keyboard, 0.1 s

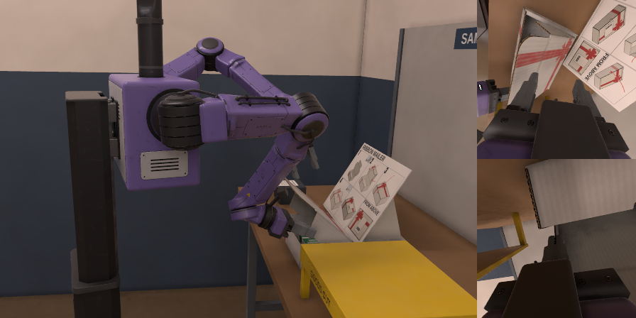R 216 494 1171, 93 37 10, -10 -3 99, 2. L 218 355 1338, 38 92 -2, 87 -35 35, 63. Base. Camera 603, 0 24 97, 100 -2 0

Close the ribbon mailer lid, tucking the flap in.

R> x2 L> a2 s10 i2 e3 j1 z7
